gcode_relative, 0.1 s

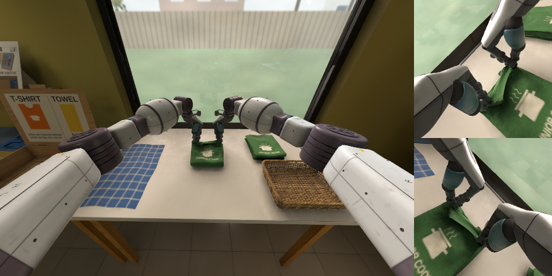R 954 -77 70, -29 -3 -96, 87 40 -27, 0, tips 14 54 152, 28 56 153, 5 72 154. L 957 69 66, -30 4 -95, -86 43 29, 0, tips 18 -47 154, 33 -61 155, 5 -63 155. Base. Head 0 35. Camera 233 0 581, 82 0 -57, 0 -100 0

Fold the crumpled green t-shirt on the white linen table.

T1 G91 G1 X3.5 Y-0.4 Z-6.5 A-0.7 B0.8 C-0.5 S0.0
T2 G91 G1 X2.4 Y-0.3 Z-7.5 A0.7 B0.4 C0.5 S0.0
